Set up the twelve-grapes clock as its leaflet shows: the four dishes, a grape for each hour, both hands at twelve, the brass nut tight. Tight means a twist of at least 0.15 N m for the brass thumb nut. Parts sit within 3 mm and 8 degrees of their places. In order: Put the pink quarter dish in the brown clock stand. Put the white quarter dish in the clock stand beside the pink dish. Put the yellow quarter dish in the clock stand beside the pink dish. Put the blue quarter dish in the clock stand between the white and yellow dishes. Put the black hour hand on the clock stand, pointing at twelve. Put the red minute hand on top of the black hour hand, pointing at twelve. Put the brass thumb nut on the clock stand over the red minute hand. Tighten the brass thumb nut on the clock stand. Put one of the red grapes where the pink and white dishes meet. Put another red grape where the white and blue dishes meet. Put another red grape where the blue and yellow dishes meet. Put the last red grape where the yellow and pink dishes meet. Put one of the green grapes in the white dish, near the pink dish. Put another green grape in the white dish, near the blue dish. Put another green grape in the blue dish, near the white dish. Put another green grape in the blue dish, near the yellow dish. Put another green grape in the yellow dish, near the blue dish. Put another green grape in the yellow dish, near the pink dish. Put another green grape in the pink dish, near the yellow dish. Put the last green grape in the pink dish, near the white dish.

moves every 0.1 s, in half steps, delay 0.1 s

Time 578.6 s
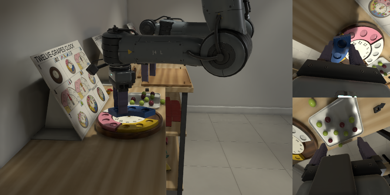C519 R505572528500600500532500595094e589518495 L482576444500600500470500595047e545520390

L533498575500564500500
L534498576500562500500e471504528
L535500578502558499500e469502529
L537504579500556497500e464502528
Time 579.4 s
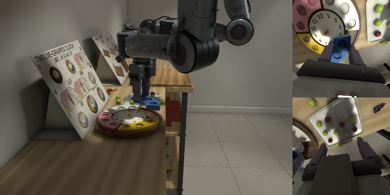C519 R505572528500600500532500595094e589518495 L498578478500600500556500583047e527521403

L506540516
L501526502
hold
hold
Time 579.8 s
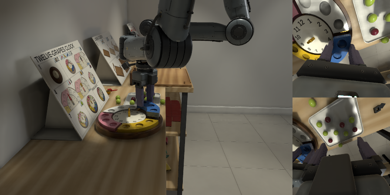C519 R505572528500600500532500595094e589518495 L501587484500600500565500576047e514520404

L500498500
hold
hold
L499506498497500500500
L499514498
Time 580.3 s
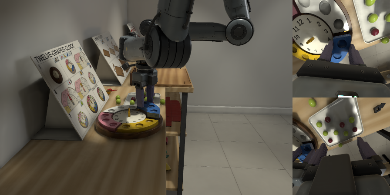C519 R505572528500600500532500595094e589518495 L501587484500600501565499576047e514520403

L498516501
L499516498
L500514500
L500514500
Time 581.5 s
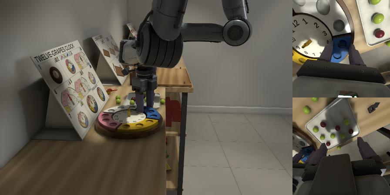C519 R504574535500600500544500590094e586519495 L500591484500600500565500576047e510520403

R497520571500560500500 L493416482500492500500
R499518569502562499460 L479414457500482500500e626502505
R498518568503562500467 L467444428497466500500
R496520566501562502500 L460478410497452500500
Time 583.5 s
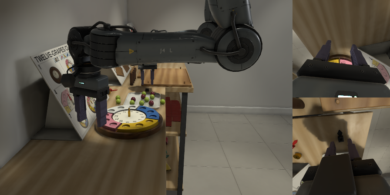C519 R503591568500600500600500505038e566522504 L464573410500600500412500547059e551518395

L498500501500500500500
hold
R500504500 L500500500
R498522501
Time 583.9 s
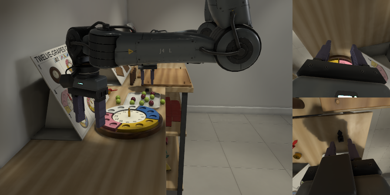C519 R503591568500600500600500505038e566522504 L464573410500600500412500547059e550518395

R496540501
R497538500
R499528498500502500500
R500514500
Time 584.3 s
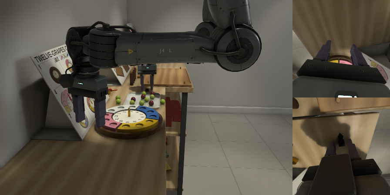C519 R502598568500600500600500505038e563522505 L464573410500600500412500547059e550518395

R500504500
hold
hold
R500500500
hold
R501500502
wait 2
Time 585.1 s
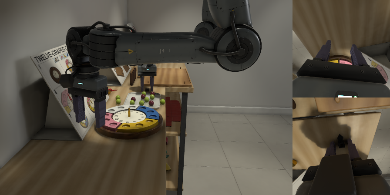C519 R502599568500600500600500504038e563522505 L464573410500600500412500547059e550518395

hold
R500500500500500500475
hold
hold
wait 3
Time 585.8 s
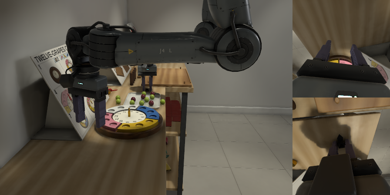C519 R503599568500600500600500504019e563522505 L464573410500600500412500547059e550518395

hold
hold
R500486500500500500492
R500462500
R498436491500498500500
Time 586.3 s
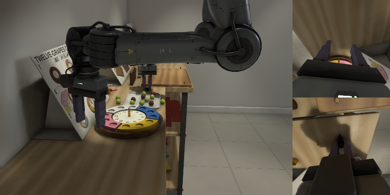C519 R502597568500600500600500504018e563522505 L464573410500600500412500547059e550518395

R495410475500494500500
R490418445500486500500
R487452414497474500500
R484482392497464500500
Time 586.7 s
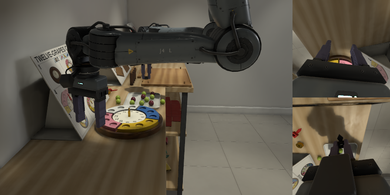C519 R501580560500600501599500512018e571522504 L464573410500600500412500547059e550518395

R482494387500456500500
R483500391500452500500
R484500395497450500500
R482500397497448500500
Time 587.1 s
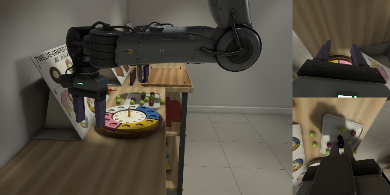C519 R497579535500600501590500544018e581521502 L464573410500600500412500547059e550518395

R482500397500448500500
R484500398500448500500
R484500398498446501500
R481500398498446501500
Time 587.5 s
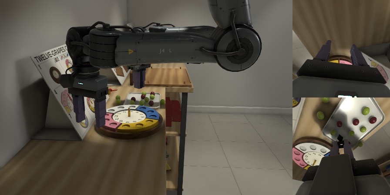C519 R494579513500600501565499576018e584520506 L464573410500600500412500547059e550518395

R482500397497448500500
R482500397499452498500
R481500392500454500500
R481500392498458501500
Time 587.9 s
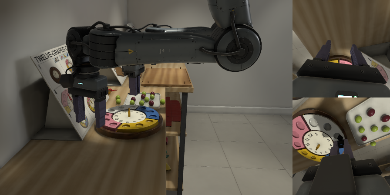C519 R490579489500600501532499595018e579521509 L464573410500600500412500547059e550518395

R482502397497464500500
R485506415500474500500
R491514447500486500500
R496514474498494501500
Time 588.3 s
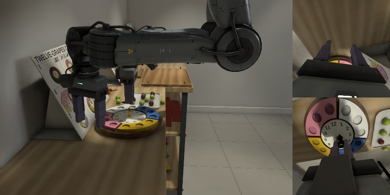C519 R486580469500600501508499600018e569522508 L464572410500600500412500547059e550518395

hold
hold
hold
hold
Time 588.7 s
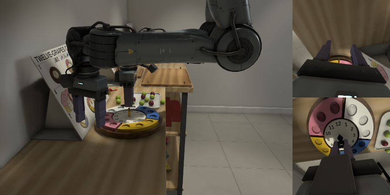C519 R486581467499600500507500600018e568522507 L464573410500600500412500547059e550518395

hold
R499510498
R499518498
R500520500
R500520500
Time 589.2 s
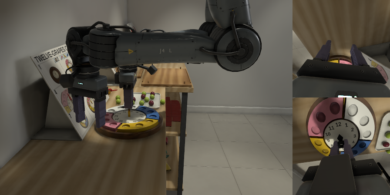C519 R486583467500600500507500600018e567522507 L464573410500600500412500547059e550518395

R498516501
R500508500
R500502500
hold
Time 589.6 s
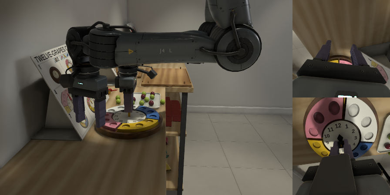C519 R486587467500600500507500600018e567522507 L464573410500600500412500547059e550518395

hold
R500512500
R500522500
R500524500
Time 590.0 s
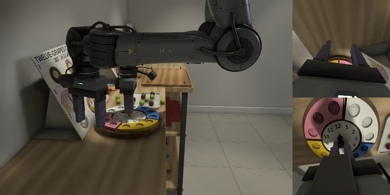C519 R486589467500600500507500600018e567522507 L464573410500600500412500547059e550518395

R500520500
R500514500
hold
hold
R500504500500500500520
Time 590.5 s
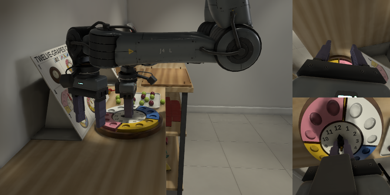C519 R486592467500600500507500600018e566522507 L464573410500600500412500547059e550518395

hold
hold
hold
hold
hold
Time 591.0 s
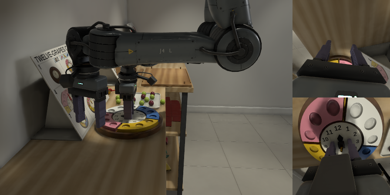C519 R486592467500600500507500600038e566522507 L464573410500600500412500547059e550518395

R500482500
R500454503
R494434521500498500500
R483428551502494499500
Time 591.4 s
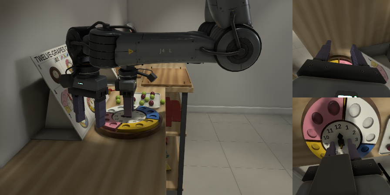C519 R486588467499600500507500600038e567522507 L464573410500600500412500547059e550518395

R474442580500492497500
R467472600499488498500
R465494609500484500500
R465500612501482502500
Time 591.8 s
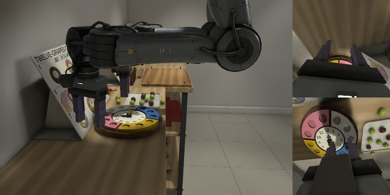C519 R481576483500600499500501600038e569522505 L464573410500600500412500547059e550518395

R465500612501482502500
R465500612502480499500
R463500611502478499500
R463500611501478502500
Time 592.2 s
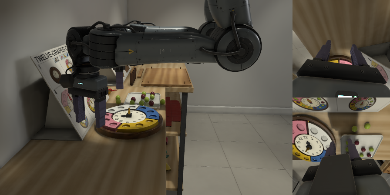C519 R473576508500600500486501599038e563522504 L464573410500600500412500547059e550518395

R465500612501478502500
R465500612500478500500
R463498611500480500500
R463498611503482500500
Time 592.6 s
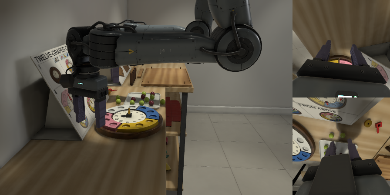C519 R465576533500600499469501595038e551521508 L464573410500600500412500547059e550518395

R465502612503482500500
R466510614500484500500
R470530594500488500500
R478560564501492502500
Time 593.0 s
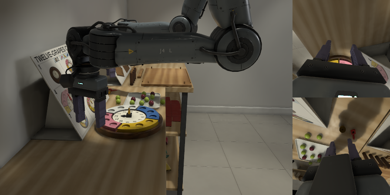C519 R457577558501600499456501590038e538516521 L464573410500600500412500547059e550518395

R492570533501494502500
R499552511
R501530502
hold
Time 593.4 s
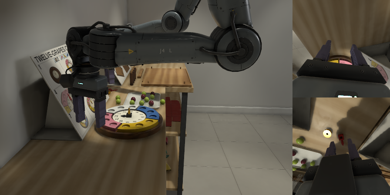C519 R454589567500600500452501588038e532511531 L464573410500600500412500547059e550518395

hold
hold
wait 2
R499500498
hold
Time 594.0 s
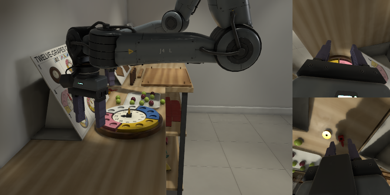C519 R454591567500600500452500588038e533511531 L464573410500600500412500547059e550518395

R499500498
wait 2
R499522498500498500500
R496542498
R497542500
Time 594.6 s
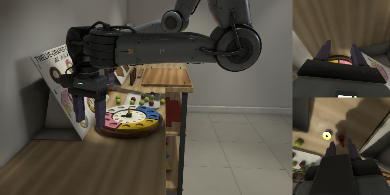C519 R454593567500600500452500588038e532511532 L464573410500600500412500547059e550518395

R500528500
R501514502
hold
hold
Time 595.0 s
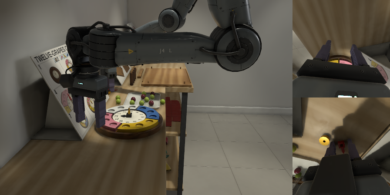C519 R454599567500600500451500587038e529509533 L464573410500600500412500547059e550518395

R499500498
R500500497500498500475
hold
R500500500500500500500
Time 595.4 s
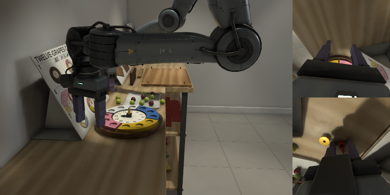C519 R454599567500600500451500587038e529509533 L464573410500600500412500547059e550518395

hold
hold
hold
R500496500
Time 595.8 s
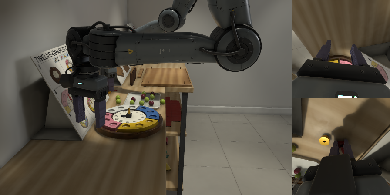C519 R454599567500600500451500587019e529509533 L464573410500600500412500547059e550518395

R500478500500500500492
R500454497
R502428487500498500500
R509412474500492500500
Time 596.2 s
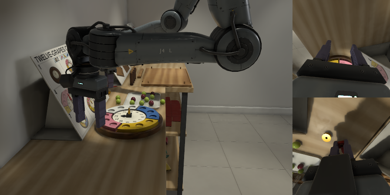C519 R454592566500600500451500587018e531511532 L464573410500600500412500547059e550518395

R519432449499476498500
R527462424499458498500
R528486413500448497500
R528496413500444497500
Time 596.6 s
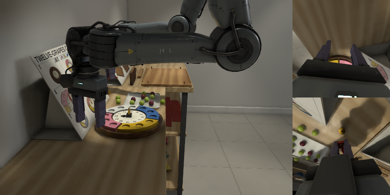C519 R458579553499600500432499574018e539516522 L464573410500600500412500547059e550518395

R527500418499440498500
R526502420497438500500
R524502424498436501500
R523500425500436500500
